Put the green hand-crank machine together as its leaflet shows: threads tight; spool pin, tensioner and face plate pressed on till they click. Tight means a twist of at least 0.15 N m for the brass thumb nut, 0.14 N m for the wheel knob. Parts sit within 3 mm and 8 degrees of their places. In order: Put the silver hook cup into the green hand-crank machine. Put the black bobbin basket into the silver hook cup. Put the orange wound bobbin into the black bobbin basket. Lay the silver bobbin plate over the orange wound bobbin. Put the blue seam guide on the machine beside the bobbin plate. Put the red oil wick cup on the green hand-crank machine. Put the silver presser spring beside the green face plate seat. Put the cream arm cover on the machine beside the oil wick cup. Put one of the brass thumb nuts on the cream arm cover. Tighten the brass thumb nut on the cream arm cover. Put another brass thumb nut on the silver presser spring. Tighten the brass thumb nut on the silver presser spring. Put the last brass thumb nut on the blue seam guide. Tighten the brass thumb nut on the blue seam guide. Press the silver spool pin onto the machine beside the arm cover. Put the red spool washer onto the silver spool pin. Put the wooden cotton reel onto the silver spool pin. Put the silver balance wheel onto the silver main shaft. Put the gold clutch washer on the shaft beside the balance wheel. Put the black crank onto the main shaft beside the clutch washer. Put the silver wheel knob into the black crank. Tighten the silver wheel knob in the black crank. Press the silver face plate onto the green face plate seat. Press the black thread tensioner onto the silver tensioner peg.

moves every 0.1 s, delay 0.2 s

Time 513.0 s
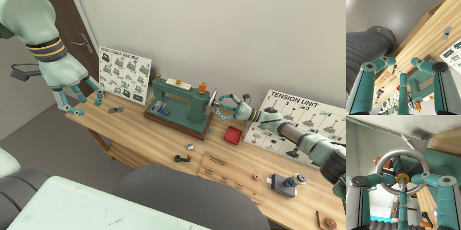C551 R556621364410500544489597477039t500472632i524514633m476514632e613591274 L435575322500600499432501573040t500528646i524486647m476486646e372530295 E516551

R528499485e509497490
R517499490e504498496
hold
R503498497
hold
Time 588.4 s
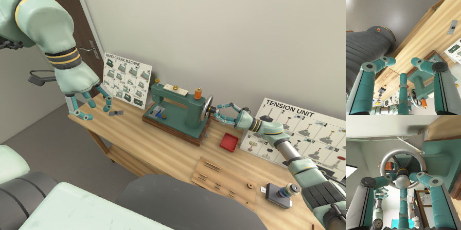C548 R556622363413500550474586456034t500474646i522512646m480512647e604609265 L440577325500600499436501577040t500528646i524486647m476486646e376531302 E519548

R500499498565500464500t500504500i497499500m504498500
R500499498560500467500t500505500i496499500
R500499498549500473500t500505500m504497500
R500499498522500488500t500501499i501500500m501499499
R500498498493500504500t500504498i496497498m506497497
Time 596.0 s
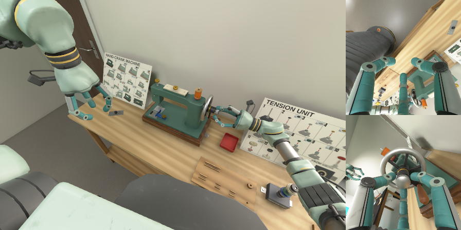C548 R556622363413500550512597520035t500475647i522513646m479513647e602611264 L440576325500600499436501577040t500528646i524486647m476486646e376531302 E519548

R500499498493500504500t500503499i497498499m504498498
R500499498465500519500t500507498i493495497m509495496
R501499498448500529500t500509497i490494495m511494495
R501498498438500535500t500507497i492496496m508495496
R501499499435500536500t500505498i494497497m505496497
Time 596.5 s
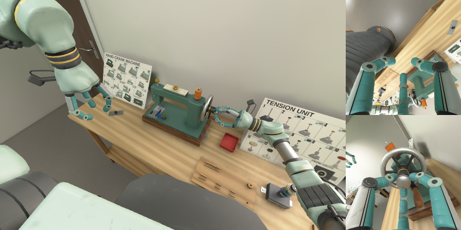C548 R556622363413500550517594529029t500477647i521511647m482511646e602611264 L440576325500600499436501577040t500528646i524486647m476486646e376531302 E519548

R501499499440500533500t500502499i498499499m502499499
R501499499451500527500t500499500i501501500m499500500
R501499498478501512500t500498500i502501500m498501500
R501499499507501496500t500497500i503502500m497502500
R501499498535500481500t500497500m497502500
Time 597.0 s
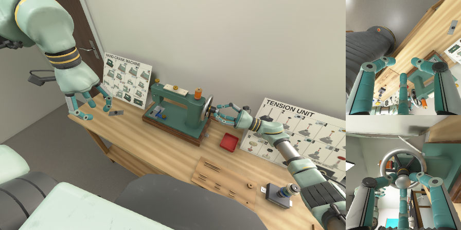C548 R556622363413500550474586455031t500475647i521511646m481511647e604609265 L440576325500600499436501577040t500528646i524486647m476486646e376531302 E519548

R500498498553500471500
R500498498562499466500m497501500
R500498498565500464500t500505500i497499500m504497500
R500498498560500467500i496498500m504497500
R500498499549500473500t500505500m504497500
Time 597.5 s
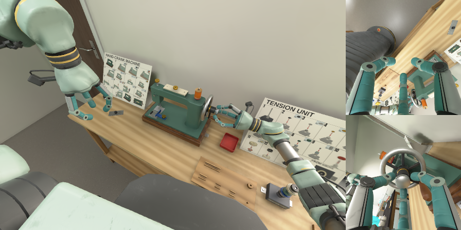C548 R556622363413500550502600503038t500472647i524513646m477513647e603611264 L440576325500600499436501577040t500528646i524486647m476486646e376531302 E519548

R500499499522500488500t500500499i496498500m505497500
R500499499493500504500t500503499i497498499m504498499
R501499498465500519500t500507497i493496497m508497496
R501498498448500529500t500508497i492496496m509496495
R501498498438500534500m508496496
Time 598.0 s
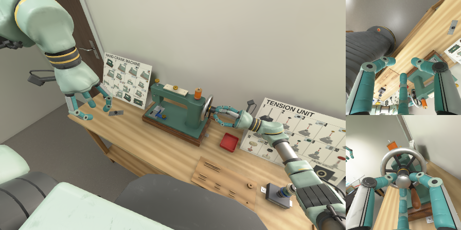C548 R556622363413500550523588541030t500476647i521511647m481510647e601612264 L440576325500600499436501577040t500528646i524486647m476486646e376531302 E519548

R501499498435500536500t500505499i494497498m505497498
R501499498440500533500t500502500i498499500m502499500
R501499498451500527500t500499500i501500500m499500500
R501499499478500512500t500498500i502501500m498501500
R501499499507500496500t500497500i503502500m497502500
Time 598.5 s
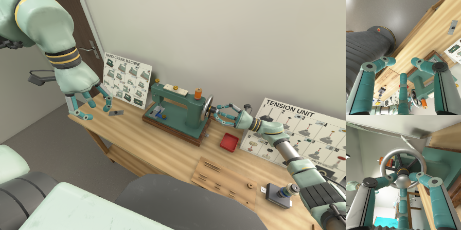C548 R556622363413500550480592465030t500476647i521511647m481511647e603610264 L440576325500600499436501577040t500528646i524486647m476486646e376531302 E519548

R501498499535500481500t500497500
R500498498553500471500
R500498498562500466500t500500499i501501500m497502500
R500498498565500464500t500505500i496499500m504497500
R500498498560500467500i495498500
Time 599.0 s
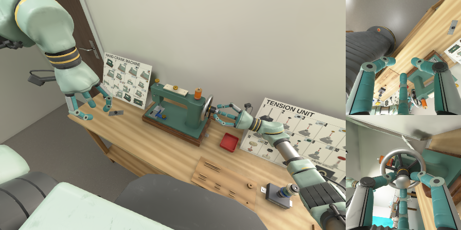C548 R556622363413500550492599486038t500472647i524513647m478513647e603610264 L440576325500600499436501577040t500528646i524486647m476486646e376531302 E519548

R500498499549500473500t500505500m505497500
R500499498522500488500t500501500i495498500m501500500
R500499499493500504500t500504498i496497498m506498497
R500499498465500520500t500508497i492494496m511495495
R500499499448500529500t500510496i490493494m512494494
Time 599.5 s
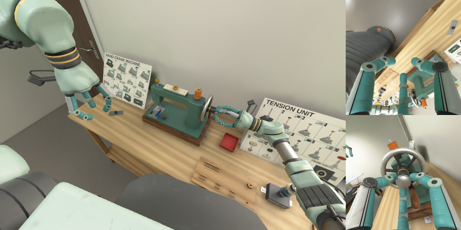C548 R556622363413500550527584546031t500476647i520512647m480511647e601612264 L440576325500600499436501577040t500528646i524486647m476486646e376531302 E519548

R501499498438500534500t500507497i491496496m509495496
R501498499435500536500i491497496m507494496
R501499499440500533500t500508497i489497496m508494496
R501499499449500528500t500509496i488496495m510493495
R501499498466500519500t500510496i488495495m512492494
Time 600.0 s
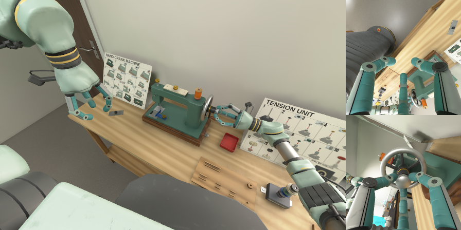C548 R556622363413500550488597479029t500477646i520510646m482510646e603610264 L440576325500600499436501577040t500528646i524486647m476486646e376531302 E519548

hold
hold
hold
hold
hold
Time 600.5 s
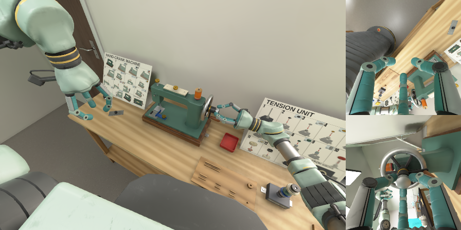C548 R556622363413500550469578446028t500477646i520511646m482510646e604609265 L440576325500600499436501577040t500528646i524486647m476486646e376531302 E519548

Rt500508497i491496496m509494496
R501499499503500498500t500503499i497499499m503498499
R501499499513500492500t500499500i501500500m499500500
R501499499526500485500t500498500i502501500m498501500
R501499498542500477500t500497500i503502500m498502500
R500499498555500470500
R500498498563500466500
R499498498565500465500t500504500i497499500m505498500
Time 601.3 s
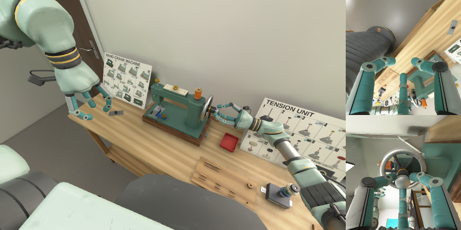C548 R556622364413500550480591464034t500474647i522512646m479511647e603610265 L440576325500600499436501577040t500528646i524486647m476486646e376531302 E519548

R499498499559500467500t500505500
R500498499548500473500t500505500i496498500m505497500
R500498499521500488500t500501499i500500501m502499499
R500498498493500504500t500504498i496497498m507497497
R500498499466500520500t500508497i491494496m511495495
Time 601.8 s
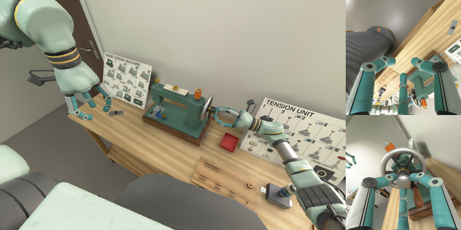C548 R556622363413501550524589540030t500476647i521512647m481510647e601612264 L440576325500600499436501577040t500528646i524486647m476486646e376531302 E519548

R501498498448500529500t500510496i488493494m513493493
R501498499438500535500m512492494
R501498499435500536500t500506498i492497497m508495496
R501499499441500533500t500502499i498499499m502498499e505491504
R501499499452500527500t500499500i501500500m499501500
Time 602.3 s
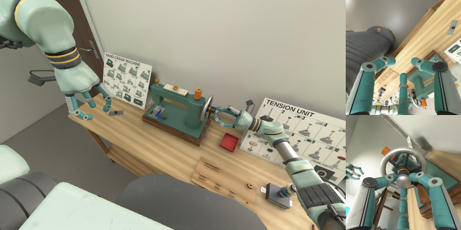C548 R556622363413500550503600505028t500477646i520511646m483511646e602611264 L440576325500600499436501577040t500528646i524486647m476486646e376531302 E519548

R501499499478500512500t500498500i502501500m498501500
R501499499507500496500t500497500i503502500m497501500
R501499498534500481500t500497500m497501500
R500498498552500471500
R500498498562500466500t500499500m498501500
